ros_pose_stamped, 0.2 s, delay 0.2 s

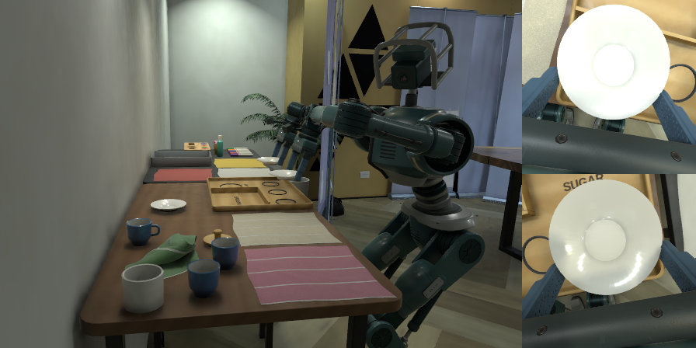R 414 -291 910, 34 -1 -94, 0 -100 1, 106. L 417 -31 910, 34 1 -94, 1 -100 -1, 105. Base. Camera 770 1248 1185, -18 -96 -21, -98 18 2
right_pose: {position: {x: 0.4144, y: -0.2911, z: 0.9095}, orientation: {x: 0.985, y: -0.001, z: 0.174, w: 0.003}}
right_gripper: {position: 0.1061}
left_pose: {position: {x: 0.4168, y: -0.0309, z: 0.9096}, orientation: {x: -0.985, y: -0.005, z: -0.171, w: 0.004}}
left_gripper: {position: 0.1048}
base: {forward: 0.0000, left: 0.0000, turn_left: 0.000}

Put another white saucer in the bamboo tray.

right_pose: {position: {x: 0.4141, y: -0.2915, z: 0.9031}, orientation: {x: 0.985, y: -0.001, z: 0.175, w: 0.003}}
right_gripper: {position: 0.0965}
left_pose: {position: {x: 0.4160, y: -0.0315, z: 0.9033}, orientation: {x: -0.985, y: -0.004, z: -0.172, w: 0.004}}
left_gripper: {position: 0.0949}
base: {forward: 0.0002, left: 0.0001, turn_left: 0.000}
